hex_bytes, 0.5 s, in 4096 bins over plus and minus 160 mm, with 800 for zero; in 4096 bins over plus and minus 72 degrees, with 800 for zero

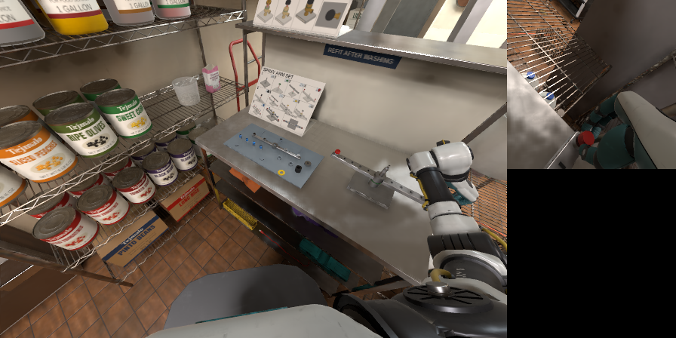R 692 548 326, 3 100 -1, 91 -3 -42, 14, tips 14 30 124, 24 59 126, 6 59 125, -10 43 56, -22 42 51. Base. Camera 1525, 0 75 66, 100 0 0

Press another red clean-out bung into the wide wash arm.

7F3815840884823802FFF800800800800800800800800800800800800800800800800800800
